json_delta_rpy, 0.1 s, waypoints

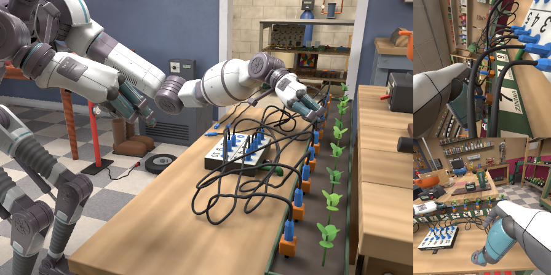R 702 -296 196, 17 62 -76, 97 -25 1, 50, tips 21 9 154, 21 106 155, 9 55 93. L 1039 46 102, 79 -10 -61, -16 92 -36, 0, tips 20 -43 132, 28 -73 134, 9 -53 88. Base. Camera 1084 -857 409, -35 86 -37, 93 37 0

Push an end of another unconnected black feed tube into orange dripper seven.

{"right": {"position": {"x": 0.1, "y": -0.3, "z": -0.9}, "rotation": {"roll": -0.2, "pitch": -0.1, "yaw": 0.2}, "grip": 0.43, "thumb": {"thumb_x": 0.5, "thumb_y": -0.4, "thumb_z": -0.5}, "middle": {"middle_x": 0.0, "middle_y": 0.1, "middle_z": -0.6}}, "left": {"position": {"x": 1.2, "y": 0.3, "z": 2.8}, "rotation": {"roll": 4.1, "pitch": 0.6, "yaw": 0.0}, "grip": 0.09, "thumb": {"thumb_x": 6.0, "thumb_y": 7.0, "thumb_z": 1.0}, "index": {"index_x": -3.0, "index_y": -7.0, "index_z": 1.0}, "middle": {"middle_x": -1.0, "middle_y": -1.6, "middle_z": 6.3}}, "base": {"forward": 0.4, "left": -0.3, "turn_left": 0.0}}
